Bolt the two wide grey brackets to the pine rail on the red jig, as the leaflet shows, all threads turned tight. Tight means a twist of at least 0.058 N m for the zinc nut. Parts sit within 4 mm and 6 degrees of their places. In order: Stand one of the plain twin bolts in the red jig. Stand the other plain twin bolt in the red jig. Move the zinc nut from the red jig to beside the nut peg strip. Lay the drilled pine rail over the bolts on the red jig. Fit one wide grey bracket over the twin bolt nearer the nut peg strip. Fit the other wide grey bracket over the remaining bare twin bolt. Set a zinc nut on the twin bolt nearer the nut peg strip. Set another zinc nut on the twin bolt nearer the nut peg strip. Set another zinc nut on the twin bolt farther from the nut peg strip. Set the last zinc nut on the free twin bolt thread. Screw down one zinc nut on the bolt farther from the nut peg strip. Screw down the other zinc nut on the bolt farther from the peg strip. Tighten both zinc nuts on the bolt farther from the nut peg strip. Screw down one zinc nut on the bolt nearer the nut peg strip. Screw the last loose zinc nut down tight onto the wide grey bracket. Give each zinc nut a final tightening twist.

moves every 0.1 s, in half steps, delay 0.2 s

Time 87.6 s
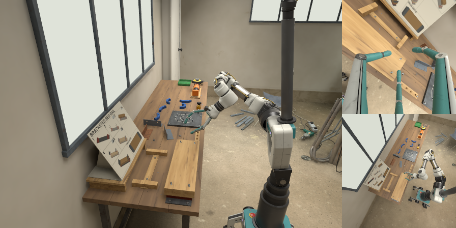C526 R529673563431572507501491600074t500468700i543524700m457524700e593624645

R478494557460540501500t500503499i496498499m504498499
R488496533477524501500t500513497i487493497m514492497
R495496515489512500500t500499500i497499500m503498500
Rt500503499i491495499m509495499
Rt500492502i503502502m496502502
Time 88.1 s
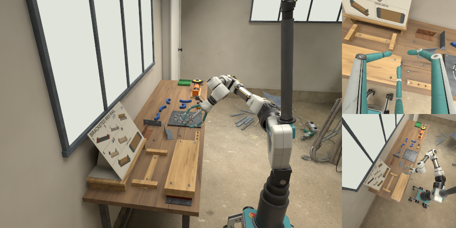C526 R523673578432573505535527590051t500472699i530517699m471517699e606632655

hold
B501500500
Ri502501500 B509500500
B524499501
B540499502
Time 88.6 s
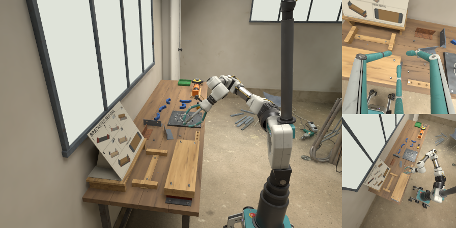C526 R523673579432574505537528589050t500468700i527516700m472516700e607632655

B549498503
B549498502
B542499502
B529500502
hold
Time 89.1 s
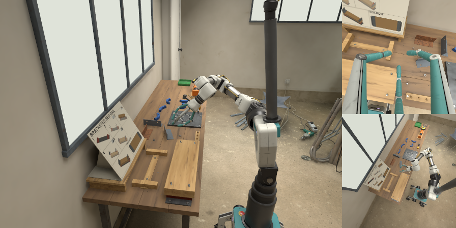C526 R503673582433574505536527589051t500468700i528516700m472516700e586632659

hold
hold
hold
hold
hold
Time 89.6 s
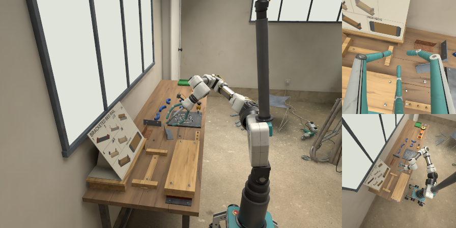C526 R496672582432573504536527589051t500468700i528516700m472516700e579632660

R501498502498502501500
R491500521484516498500
R482502546468532496500
R474504569453548495500
R469506584444558494500
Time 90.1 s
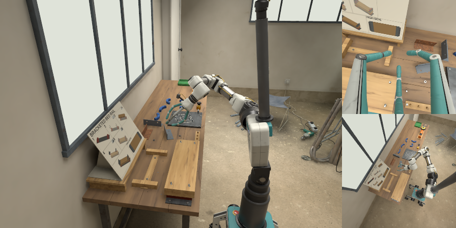C526 R496673584433574504538529588051t500468700i528516700m472516700e580632660

R465508591439564492500
R462508595438568490500
R462508595440568490500
R462510595442570489500e533518513
R462512595444570490500
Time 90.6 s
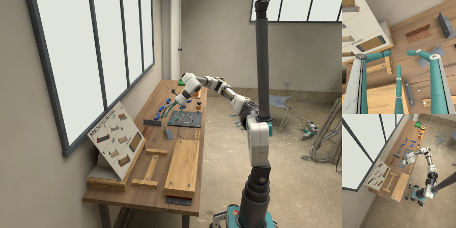C526 R488675603439579500573556540051t500468700i528516700m472516700e591641666

R464512594444572490500
R464514594445572487500
R464514592447572487500
R462516593449572486500
R464518592451572485500
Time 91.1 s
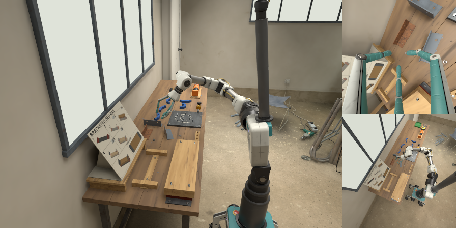C526 R480678622445583496582553479051t500468700i528516700m472516700e594643667

R464520592450574483500
R464524592452574483500
R464528592454574482500e468504489
R465532591457574483500
R465534589458574482500
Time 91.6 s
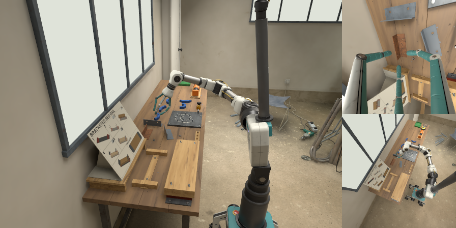C526 R471684645453588490554520418051t500468700i528516700m472516700e589646666

R466542587460574481500
R467554580465570482500
R472562571469562482500
R480564553478546487500
R489560532486530493500
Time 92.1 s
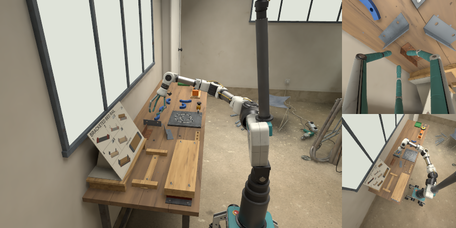C526 R464694664460591486503486401051t500468700i528516700m472516700e579648662

R495540515
hold
hold
hold
R503496497500500500500
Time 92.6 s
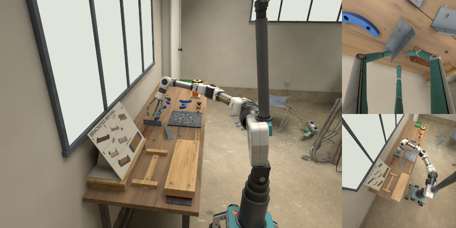C526 R462704670462591485485478404051t500468700i528516700m472516700e576651660

R503500497
R500520496
R500544496
R500558496
R502558495
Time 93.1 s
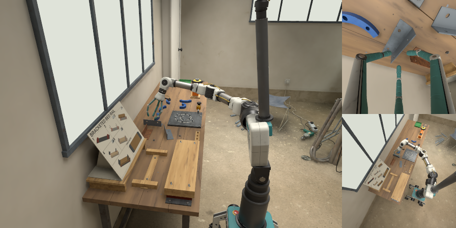C526 R461706670462591485485478404051t500468700i528516700m472516700e576651660

R502546495
R502532495
R501518497
hold
hold
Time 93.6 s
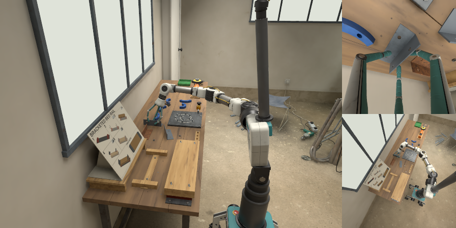C526 R461718670462591485485478404051t500468700i528516700m472516700e577656661

hold
R503496497
hold
Rt500509501i489494500m511494500
Rt500519495
Rt500519495
Rt500519494i496497500m505497499
Rt500514497i497496500m505496499
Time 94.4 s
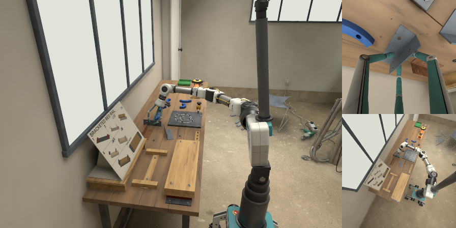C526 R461718670462591485485478404029t500482698i519512700m481512700e577656661

Rt500513497i499498500m505496498
Rt500512497m503496499
Rt500513496m501497499
Ri501499499m498497499
Ri501497498m496495499
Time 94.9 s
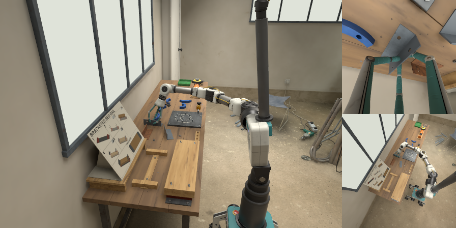C526 R461718670462591485485478404013t500499694i517511700m485510699e577656661

Ri501494498m495493499
Ri501491498m495491500
Ri501489499m496490500
hold
hold
hold
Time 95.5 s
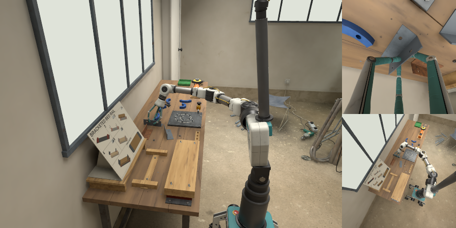C526 R461718670462591485485478404017t500501694i518512699m480510700e577656661

R503494497
R503492497
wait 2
R503462497
R503428497
R506392489503494501500
R513378480508486499500
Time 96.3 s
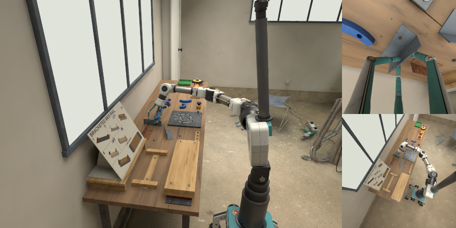C526 R461716670462591485485478404017t500499694i518511700m479509700e577656661

R526390462516468496500
R538412444526452494500
R546438428529438493500e507466501
R551454422530430490500
R552466421528428489500
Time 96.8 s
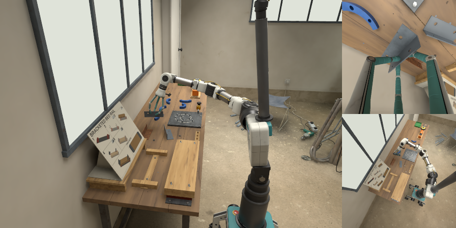C526 R467694662468594488510490401017t500499695i518511700m478509700e578646661

R552472419528426489500
R552476419525426488500
R554480418523424487500
R554482418522424485500
R554484418519424484500
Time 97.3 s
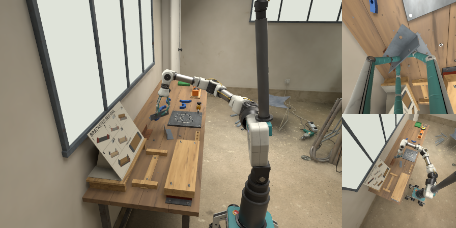C526 R479689645481598494561506421018t500499695i518511700m478509700e578641661

R552484419517424484500
R552486419515422483500i498498500m508502498e480488488
R552486419512422482500i497498500m512503497e478488487
R552488419510422481500i496496499m515502496e477486486
R552488419507422480500i495492498m512495496e476482484
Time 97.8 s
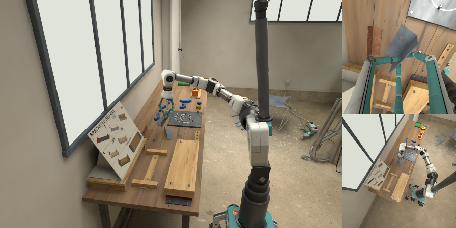C526 R491687628495600500595505470018t500502694i518513700m484515700e575638659

R552494419506422478500i498496499m500495500e475472480
R552498419504422477500i501501500m493497502e476460477
R543498431503436480500i503503501m492498502e480456478
R526496457501462487500e493470488
R512496482500484494500i502502501
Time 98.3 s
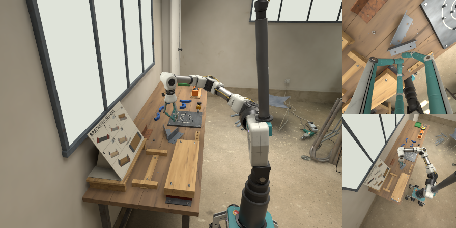C526 R503686612509599506596489527016t500510690i516508699m486509699e570631654

hold
Ri500501500
hold
Rt500486506i496498499m503498500
R503500501497484503500t500469510i501501500m498501501
R504504505494462507500t500466508i507504500m493504500
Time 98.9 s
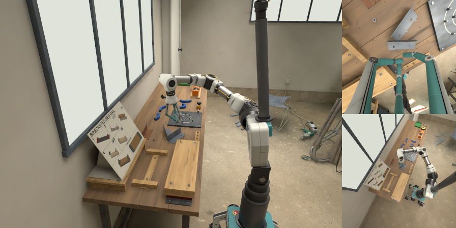C526 R504686610512599507593487534019t500510690i517510700m484510699e569629653

R508510510492436512500t500472503i513507500m487507500
R510512513491418516500t500486501
R510514515492406518500
R510514515495402519500e556526533
R510516515499402520500e563522533
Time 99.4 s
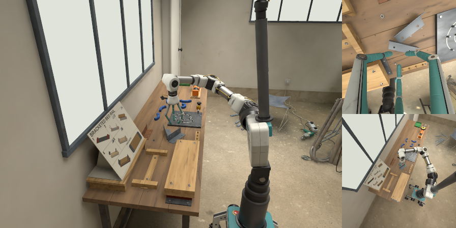C526 R505687611504600505578494562048t500469699i526515699m474515699e574632657

R510516515502402521500
R510516515505402524500
R510516515507402523500
R509516516512402525500
R509516516516404524500
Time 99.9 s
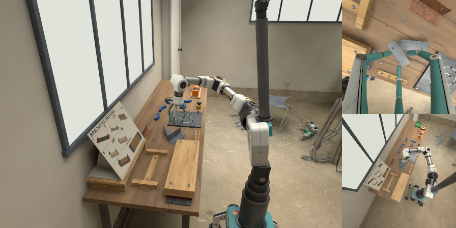C526 R505692615484599500509502600052t500468700i528516699m472516699e590638665

R510522515519406525500
R510530515521410526500
R510538513520424522500
R506544509516444517500
R503536503508468510500
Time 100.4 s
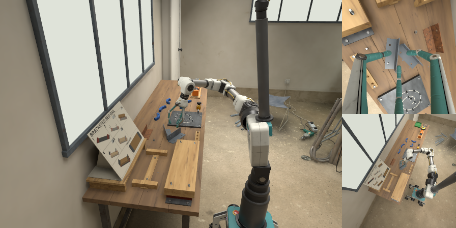C526 R506697619468595495443485581052t500468700i528516699m472516699e604645670

R502520499504486505500
hold
hold
hold
hold
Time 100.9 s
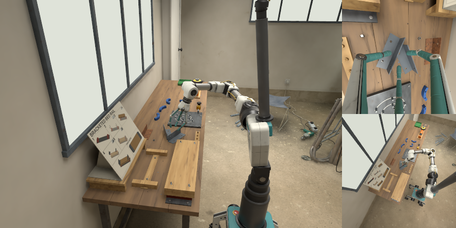C526 R506703620463593493429477567052t500468700i528516699m472516699e608647670

R501498497
R501500497
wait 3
R502520499500498500500
R503544501
R504560500
